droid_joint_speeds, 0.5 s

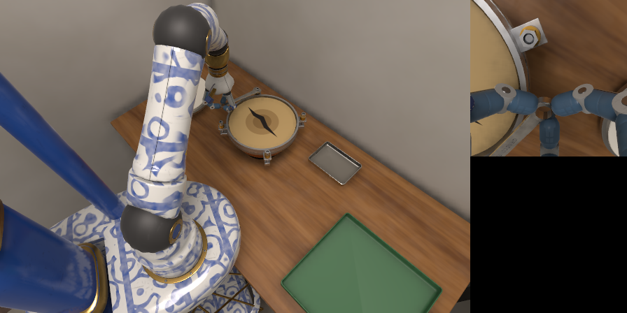R joints -48 42 14 92 -11 49 -46, 324 429 909, -4 -1 -100, -37 93 0, 15, tips 0 -19 132, 12 5 131, -12 8 131. Torso joints 567. Base. Camera 172 -254 1642, 14 54 -83, 93 -35 -7

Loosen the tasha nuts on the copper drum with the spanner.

[0.34, -0.08, 0.18, 0.21, -0.17, -0.05, -0.81, 1.00, 0.000, 0.000, 0.000, 0.000, 0.000, 0.000, 0.000, 0.000, 0.000, 0.000, 0.000, 0.000, 0.000]
